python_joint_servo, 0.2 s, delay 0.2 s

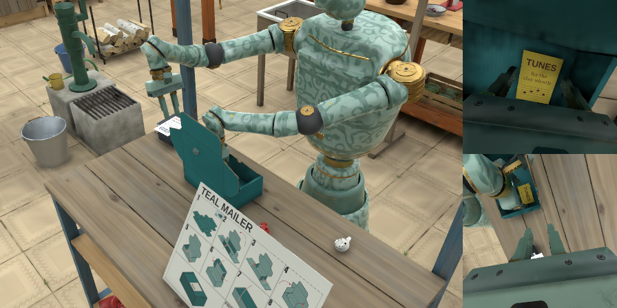R joints 84 27 -42 61 128 -140 -7, 615 -230 238, 1 32 -95, 100 -2 0, 28. L joints 81 -18 -84 39 93 -96 90, 556 -103 36, 13 1 -99, 5 -100 0, 84. Torso joints 308. Base. Camera 1201 858 1001, -48 -63 -61, -79 61 -1
right.servo_j([1.475, 0.464, -0.741, 1.057, 2.234, -2.449, -0.124])
right.gripper.move(0.028)
left.servo_j([1.411, -0.308, -1.474, 0.679, 1.628, -1.673, 1.565])
left.gripper.move(0.084)
torso.move(0.308)
base.move(0.000, 0.000, 0.000)

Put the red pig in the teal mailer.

right.servo_j([1.476, 0.461, -0.743, 1.055, 2.233, -2.449, -0.123])
left.servo_j([1.542, -0.176, -1.444, 0.937, 1.807, -1.866, 1.765])
